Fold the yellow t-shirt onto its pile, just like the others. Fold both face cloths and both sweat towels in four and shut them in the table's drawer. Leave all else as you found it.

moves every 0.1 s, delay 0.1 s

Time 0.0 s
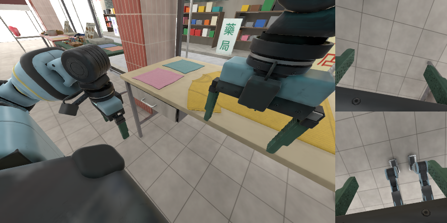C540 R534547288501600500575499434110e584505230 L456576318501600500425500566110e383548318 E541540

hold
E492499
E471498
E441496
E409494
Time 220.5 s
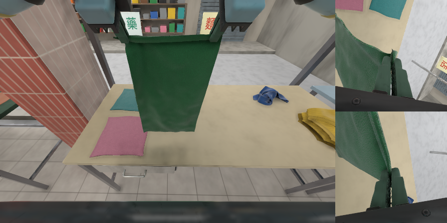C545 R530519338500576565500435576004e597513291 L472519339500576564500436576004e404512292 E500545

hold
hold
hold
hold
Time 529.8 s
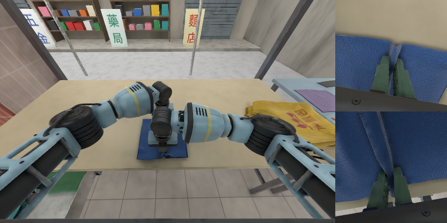C545 R495624310499600500600501501010e571569296 L494624355500600505600499501008e438563299 E500545

R500472499 L500471500
R500472499 L500472499499500500500
R500473499499500500500 L500473499
R500473499 L500473499499501500500
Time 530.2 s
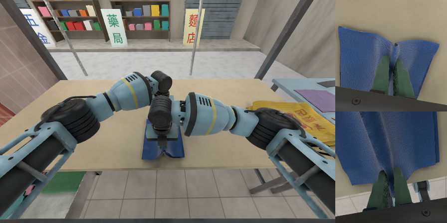C545 R495612310500600500600500501010e571564298 L494611355500600504600500501008e437557300 E500545

R500472499e499483504 L500473499498501500500
R500472498 L500473499
R500472498 L500472499498500500500
R500473499e499479503 L500473498e502483501
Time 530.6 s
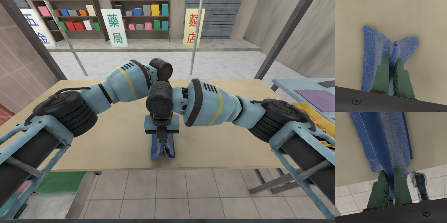C545 R495601309500600500600500501010e571558299 L494601355500600502600499501008e437553301 E500545

R500479499e501478502 L500479499499500500500
R500485499e500481502 L499485499499500500500
R500493499 L500493500
R500497500
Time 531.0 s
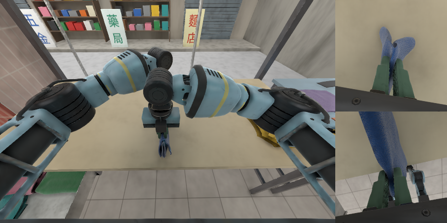C545 R495593309501600500600499501010e571550300 L494593354501600500600499501008e438547301 E500545

hold
hold
hold
hold
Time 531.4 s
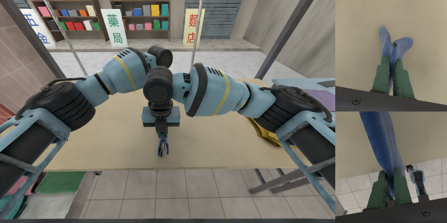C545 R495592309501600500600499501010e571549300 L494592354501600500600499501008e438547301 E500545

hold
L500500500
hold
hold
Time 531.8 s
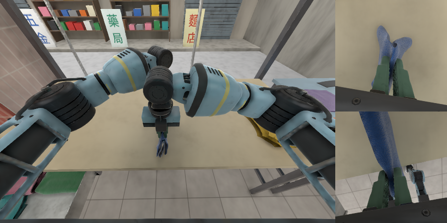C545 R495592309501600500600499501010e571549300 L494592354501600500600499501008e438547301 E500545

R500499500500497500500 L495499500500497500500
R500497501500493500500 L489498499500493500500
R499495502500489500500 L482497499500489501500
R499495502500486501500 L479496498500486501500
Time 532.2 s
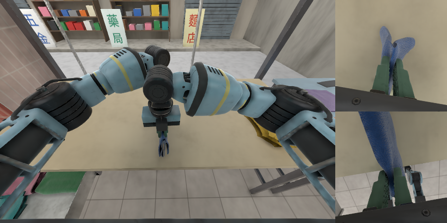C545 R495591309501600500599499511010e571549300 L489591354500600500599500511008e434547301 E500545

R499496502500484501500 L477496497500485500500
R499497503500484500500 L476497496500484500500
R498498504500484500500 L475498495500484501500
R498499504500485500500 L475499495500484501500e476499496
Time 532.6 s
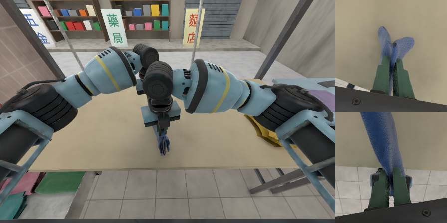C545 R494590310500600500595500532008e570548300 L480590352500600500595500531008e426548301 E500545

R498499504500485500500 L476500494500484500500
R498499505500484500500 L476499493499484500500
R497500506500484500500 L477499493499484500500
R496500506501484500500 L477500493500484500500
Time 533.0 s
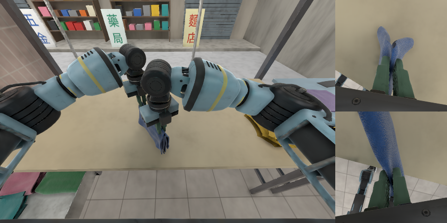C545 R493590313500600500585500553008e569548300 L470590350500600500585500552008e415548298 E500545

R496500506501484500500 L477500492500484501500
R495500507500484500500 L478500491500484501500
R495500508500484500500 L478499490500484500500
R494500509500484500500e493495500 L478500490499484500500
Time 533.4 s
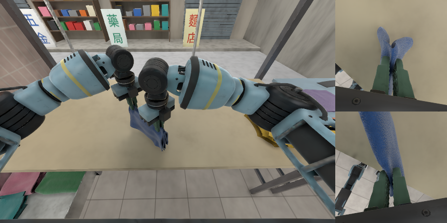C545 R491590316500600500568500574008e566547301 L459590345500600501568499573008e403550294 E500545

R493500509500484500500 L479500489499484500500
R493500508501484500500 L480500489500483500500
R492500509501484500500 L480500489501483500500
R491499509501484500500 L480499489501484500500
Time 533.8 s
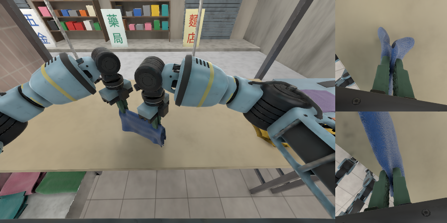C545 R488590320500600501548500588008e562546301 L450590341500600501548499587008e394552289 E500545

R490500509502484500500 L480500488501484500500
R489500510502484499500 L481501487501484500500e479497486
R488500510502484499500 L481500487502484500500e480498485
R488500509503484500500 L482499487502484500500e482502485
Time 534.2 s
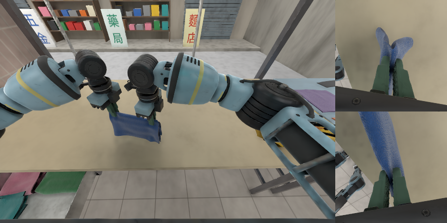C545 R484590324500600502529498596008e558545301 L443590336500600503530497595008e387551285 E500545

R488500509504484500500 L483500487502484500500e482502484
R487502509503485499500 L484502487503485499500e482500484
R489501508503488499500 L487501490503488499500
R492501505503491499500 L490501492502491500500
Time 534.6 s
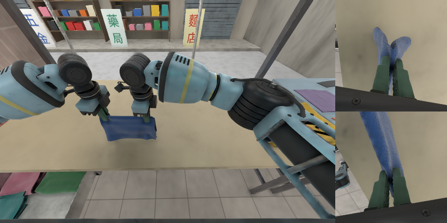C545 R478590328500600507507493600008e552544300 L435590330500600507508493599008e379552278 E500545

R496499503502495500500 L495500496501495500500
R499500501 L499500499500498500500
R500500500500499500500
hold
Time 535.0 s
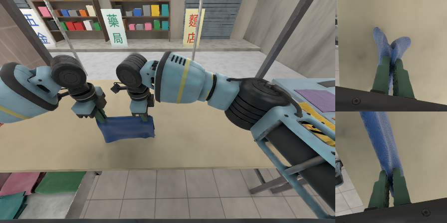C545 R476590329500600509501491600008e550544300 L434590329500600508502492600008e376552275 E500545

R500500500
hold
hold
B499502500
B497505500
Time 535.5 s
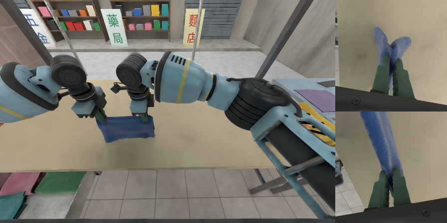C545 R476590329500600509501491600008e550544300 L434590329500600508502492600008e376552275 E500545

B494509500
B492513500
B489517500
B487520500
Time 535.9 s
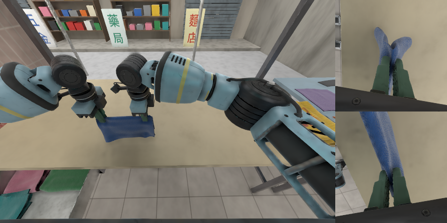C545 R476590329500600509501491600008e549544300 L434590329500600508502492600008e376552275 E500545

B485523500
B484526500
B482529500
B480531500
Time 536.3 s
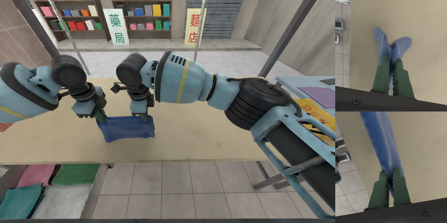C545 R476590329500600509501491600008e550544300 L434590329500600508502492600008e376552275 E500545

B479533500
B478535499
L499500500 B477537499
B476538500
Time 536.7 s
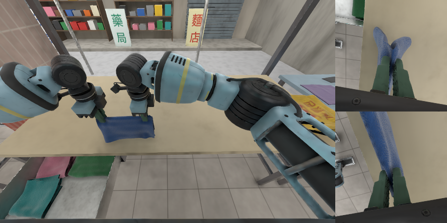C545 R476590329500600509501491600008e551544301 L434590329500600508502492600008e378552276 E500545

B476538500
B476538500
B476538500
B476538500
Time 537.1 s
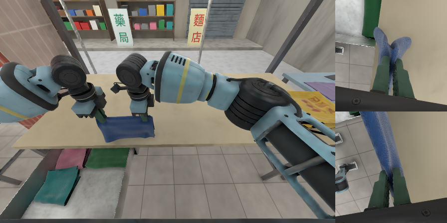C545 R476590329500600509501491600008e552544301 L434590329500600509502491600008e378552276 E500545

B477537500
B478535500
B478533500
B480532500
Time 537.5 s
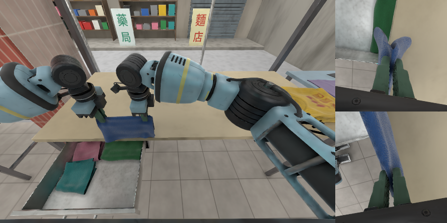C545 R476590329500600509501491600008e550544300 L434590329500600508502492600008e376552275 E500545

B482529500
B483526500
B485524499
B487521499
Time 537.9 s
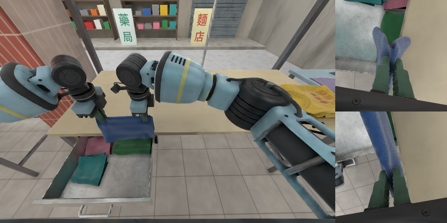C545 R476590329500600509501491600008e551544300 L434590329500600508502492600008e378552276 E500545

B489517500
B492513500
B494509500
B496506500
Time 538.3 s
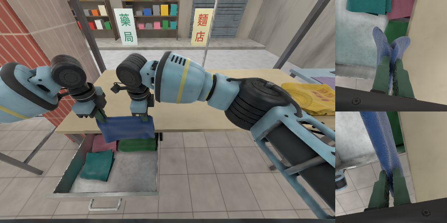C545 R476590329500600509501491600008e550544300 L434590329500600509502491600008e377552276 E500545

hold
hold
hold
L500500500500500500500
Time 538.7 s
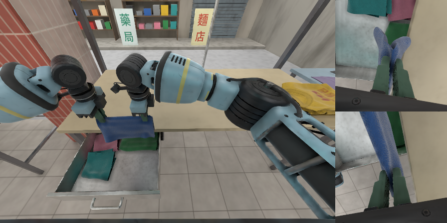C545 R476590329500600509501491600008e550544300 L434590329500600509502491600008e376552275 E500545

hold
hold
R500500500 L500500500
hold
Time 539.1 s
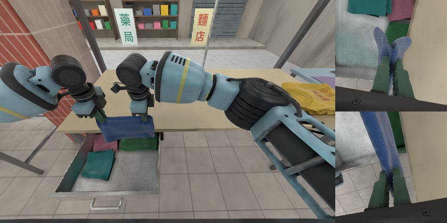C545 R476590329500600509501491600008e550544300 L434590329500600508502492600008e376552275 E500545

hold
hold
hold
hold
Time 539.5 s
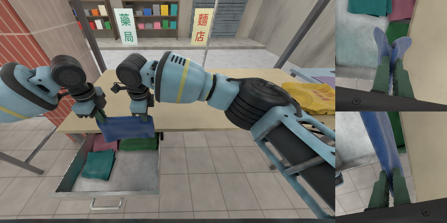C545 R476590329500600509501491600008e550544300 L434590329500600508502492600008e376552275 E500545

hold
hold
R500506499503499500500 L500506500503499500500
R500513497506499500500 L500512499506499500500
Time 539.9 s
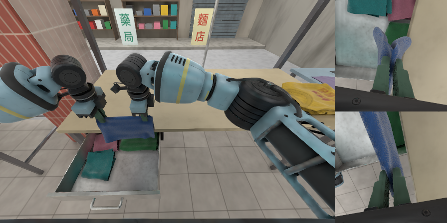C545 R476591329500599510501490599008e550544300 L434591329500599510502490599008e376552274 E500545

R499520496509500499500 L500519498509499500500
R499523496512500500500 L499523498512499500500
R499524497514500500500 L499525498514499500500
R500523498514500500500 L500523499514499500500
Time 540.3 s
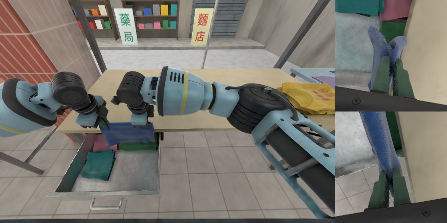C545 R476599327500597524501476597008e552548300 L433599328500597523502477597008e373555270 E500545

R500521499514499500500 L500521500514499500500
R500519500514499499500 L500519501515499499500
R500518501515500499500 L500517501515500499500
R500517501516500500500e497504499 L500516502516500500500
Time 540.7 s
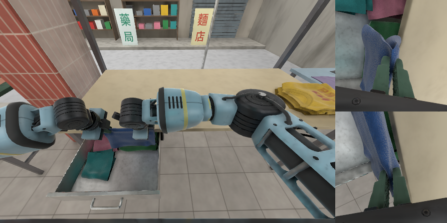C545 R476609327500590543500457590008e553551300 L434608328500590543500457590008e369560264 E500545

R500517502516500500500e496504499 L499517503516499500500
R500517503515500500500 L500518503516500500500
R500521503515500500500 L499520503515500500500
R500521503515500500500 L499521503515499500500
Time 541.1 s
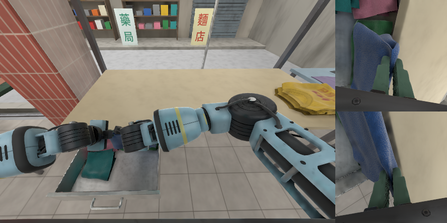C545 R476618328500576565500435576008e551556299 L434617329500577564500436577007e366567257 E500545

R500519502512500500500 L500519503512500500500
R501514503508500500500 L500514502509500500500
R501508501504500500500 L500507502505500500500
R500502500
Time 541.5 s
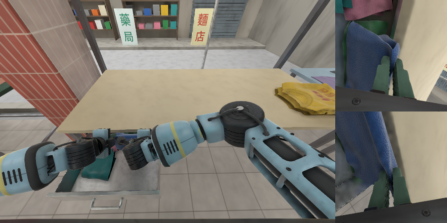C545 R476624329500567574500426567008e548560298 L434624330501568574500426568007e366571254 E500545

hold
hold
R500500500501500500500 L499499500501500500500
hold
